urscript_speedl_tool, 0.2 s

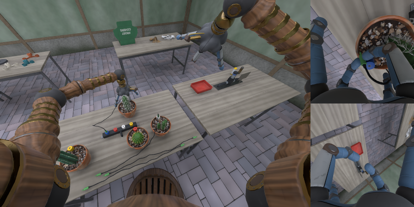R 242 273 580, 0 82 57, 60 -46 65, 25, tips 0 -22 163, 144 0 159, 0 22 163, -144 0 159. L -273 753 663, 0 100 0, 65 0 -76, 8, tips 0 13 162, 117 0 177, 2 -14 162, -117 0 176. Base. Camera 892, 0 78 63, 100 0 0

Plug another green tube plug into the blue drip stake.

speedl(in_tool([0.000, 0.000, 0.000, 0.00, 0.00, 0.00]), a=5) # right
rq_move(221) # right
set_thumb([0.000, 0.000, 0.000]) # right
set_index([0.000, 0.000, 0.000]) # right
set_middle([0.000, 0.000, 0.000]) # right
set_ring([0.000, 0.000, 0.000]) # right
speedl(in_tool([0.005, 0.003, -0.047, 0.00, 0.00, -0.02]), a=5) # left
rq_move(255) # left
set_thumb([0.000, 0.000, 0.000]) # left
set_index([0.000, 0.000, 0.000]) # left
set_middle([0.000, 0.000, 0.000]) # left
set_ring([0.000, 0.000, 0.000]) # left
set_base([0.000, 0.000, 0.00])
